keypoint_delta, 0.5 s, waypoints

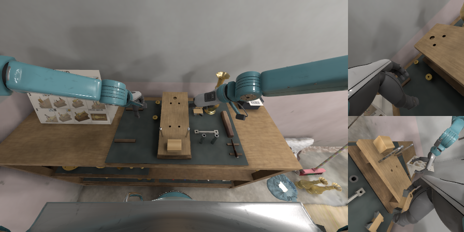R 119 396 366, 2 87 50, -100 1 2, 45, tips 15 7 124, 15 89 125, 6 45 63. L -167 428 370, 0 100 0, -1 0 -100, 60, tips 15 -9 124, 24 -84 125, 6 -84 125. Base. Head 0 52. Camera 581, 0 79 61, 100 0 0

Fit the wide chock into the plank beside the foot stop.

R434474536490531357519533356t501514499i500485500m500500500 L500500500500500504500500495t500500500i500500500m500500500 B500500500
